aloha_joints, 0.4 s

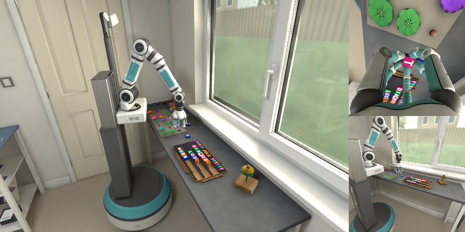R joints 16 17 134 -4 32 8, 400 -106 73, -6 -2 -100, 93 -35 -5, 28, tips 0 -21 145, 21 -8 146, 14 18 146, -13 18 146, -18 -6 145. Torso joints 647. Base. Camera 274 -1388 776, 7 90 -42, 99 -10 -6
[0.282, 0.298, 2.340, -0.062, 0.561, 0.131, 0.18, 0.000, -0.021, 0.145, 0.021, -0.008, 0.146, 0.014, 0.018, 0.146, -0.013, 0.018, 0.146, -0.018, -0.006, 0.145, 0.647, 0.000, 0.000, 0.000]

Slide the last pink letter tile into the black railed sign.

[0.543, 0.422, 2.136, -0.109, 0.636, -0.092, 0.08, 0.000, -0.019, 0.144, 0.012, -0.001, 0.141, 0.007, 0.009, 0.141, -0.004, 0.012, 0.141, -0.016, -0.002, 0.143, 0.647, 0.000, 0.000, 0.000]
